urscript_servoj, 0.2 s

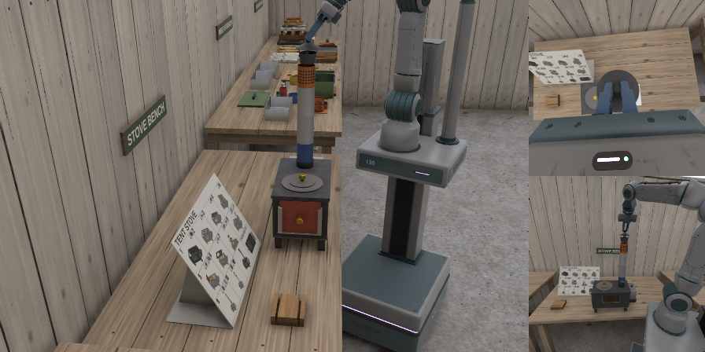R joints -1 -11 -17 91 -30 77 50, 401 -221 1327, 24 -52 -82, -91 -42 0, 13. Torso joints 486. Base. Camera 1874 557 1625, -76 -49 -43, -54 84 -2
servoj([-0.0206, -0.1946, -0.2898, 1.5914, -0.5215, 1.3390, 0.8786])
rq_move(226)
set_torso([0.486])
set_base([0.000, 0.000, 0.0000])

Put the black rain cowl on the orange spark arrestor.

servoj([-0.0177, -0.2055, -0.2891, 1.6141, -0.5332, 1.3178, 0.8868])
rq_move(255)
set_base([0.000, 0.000, 0.0002])
